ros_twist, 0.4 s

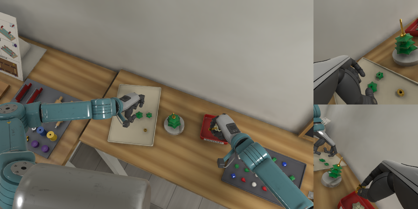R 490 -93 1021, 11 41 -91, 75 56 34, 0, tips 16 37 124, 17 54 125, 6 45 62. L 464 204 934, 2 -21 -98, -100 2 -2, 21, tips 16 -21 106, 17 -72 108, 6 -44 74. Base. Camera 68 -161 2038, 37 25 -89, 45 -89 -7

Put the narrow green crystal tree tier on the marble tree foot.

right_twist: {linear: {x: 0.000, y: 0.000, z: 0.000}, angular: {x: 0.00, y: 0.00, z: 0.00}}
right_gripper: {position: 0.001}
right_thumb: {thumb_x: 0.000, thumb_y: 0.000, thumb_z: 0.000}
right_index: {index_x: 0.000, index_y: 0.000, index_z: 0.000}
right_middle: {middle_x: 0.000, middle_y: 0.000, middle_z: 0.000}
left_twist: {linear: {x: -0.007, y: 0.024, z: -0.017}, angular: {x: 0.00, y: 0.00, z: 0.00}}
left_gripper: {position: 0.021}
left_thumb: {thumb_x: 0.000, thumb_y: 0.000, thumb_z: 0.000}
left_index: {index_x: 0.000, index_y: 0.000, index_z: 0.000}
left_middle: {middle_x: 0.000, middle_y: 0.000, middle_z: 0.000}
cmd_vel: {linear: {x: 0.000, y: 0.000}, angular: {z: 0.000}}
